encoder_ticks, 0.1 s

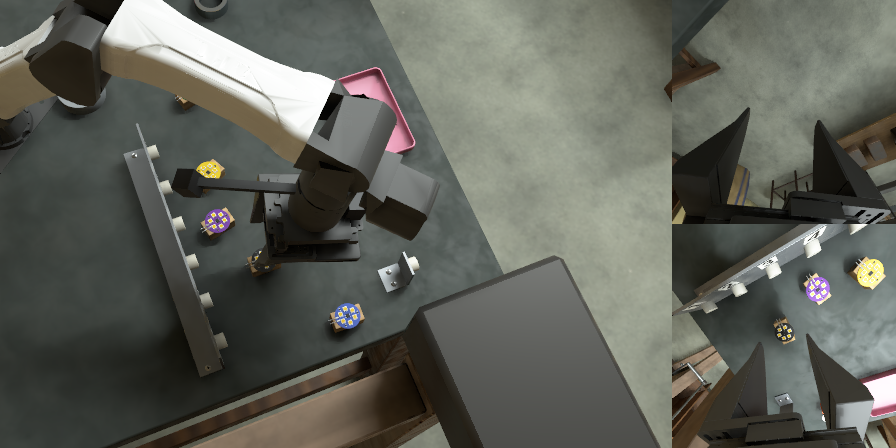R joints 6 41 60 88 96 -29, 432 -300 883, -14 -13 -98, -58 81 -2, 50. L joints 1 28 72 83 89 4, 399 291 913, -5 -2 -100, -7 100 -1, 75. Camera 599 -540 1717, -11 34 -94, 88 47 6
2119,2515,2734,3045,3145,1720,50,2054,2365,2868,2992,3061,2097,75

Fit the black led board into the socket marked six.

2129,2533,2733,3044,3163,1663,46,2054,2365,2868,2992,3061,2097,75
